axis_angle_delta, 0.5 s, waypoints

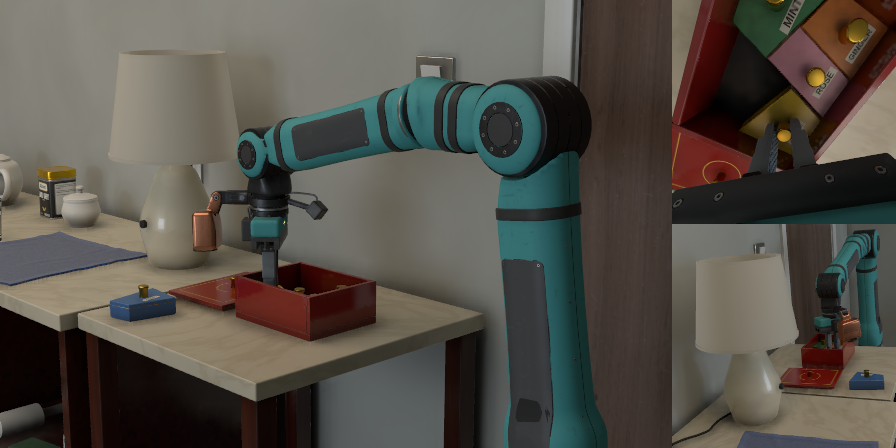R 649 137 56, 0 0 -100, -84 53 0, 17. Camera -1001 884 540, 87 -46 -21, -47 -88 0

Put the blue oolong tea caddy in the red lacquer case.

position: 0.0 -0.1 1.0; rotation: -0.09 0.11 0.99 0.5; gripper: 2.9
